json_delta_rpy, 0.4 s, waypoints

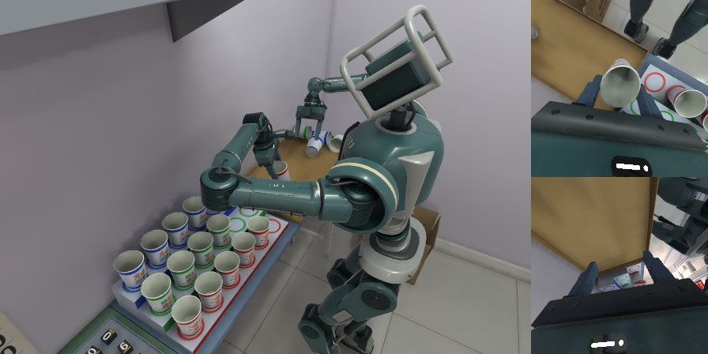R 394 -289 1026, -12 52 -85, -99 1 14, 80. L 367 19 1058, -19 -31 -93, -27 93 -26, 60. Base. Camera -64 815 1703, 41 -69 -60, -86 -51 -1

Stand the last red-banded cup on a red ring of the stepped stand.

{"right": {"position": {"x": 10.7, "y": -69.6, "z": -31.3}, "rotation": {"roll": -7.6, "pitch": -5.0, "yaw": 6.6}}, "left": {"position": {"x": -13.6, "y": 42.0, "z": -25.6}, "rotation": {"roll": 7.7, "pitch": -12.3, "yaw": -36.3}, "grip": 0.53}}
